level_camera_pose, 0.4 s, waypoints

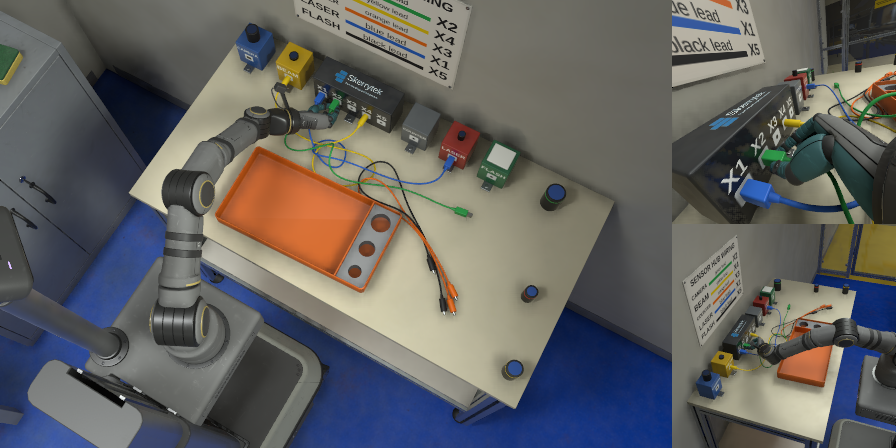R -61 1576 878, 43 53 73, 86 0 -51, 3, tips 10 28 104, 13 50 106, 6 38 53. Base. Camera 1619, -3 94 34, 100 3 0
R485894470543553573586500449003t500500500i500500500m500500500 B500500500

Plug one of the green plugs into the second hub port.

R484894469542553573587500450000t502510497i502489496
